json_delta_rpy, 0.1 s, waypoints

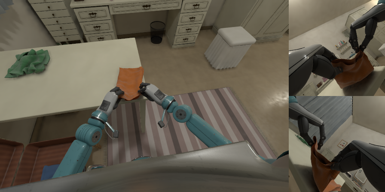R 457 -54 886, 61 47 -64, 51 39 77, 0, tips 15 41 125, 21 51 126, 5 52 125. L 454 46 886, 67 -38 -63, -55 31 -77, 0, tips 17 -42 122, 22 -56 125, 5 -53 124. Base. Head -10 58. Camera 126 -12 1377, 52 -9 -85, -17 -99 0

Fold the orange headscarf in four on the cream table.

{"right": {"position": {"x": -0.9, "y": -0.1, "z": 30.1}, "rotation": {"roll": 1.0, "pitch": -1.7, "yaw": 0.0}, "thumb": {"thumb_x": 6.1, "thumb_y": 40.8, "thumb_z": -23.3}, "index": {"index_x": -3.1, "index_y": -28.7, "index_z": -15.7}, "middle": {"middle_x": -0.1, "middle_y": -12.2, "middle_z": -6.8}}, "left": {"position": {"x": -0.3, "y": -0.2, "z": 39.9}, "rotation": {"roll": 1.1, "pitch": 2.1, "yaw": 0.5}, "thumb": {"thumb_x": 3.1, "thumb_y": -32.4, "thumb_z": -18.3}, "index": {"index_x": -3.4, "index_y": 25.5, "index_z": -13.2}, "middle": {"middle_x": 0.1, "middle_y": 9.9, "middle_z": -5.2}}, "base": {"forward": 0.2, "left": 0.4, "turn_left": 0.0}, "head": {"pan": 0.1, "tilt": -0.8}}
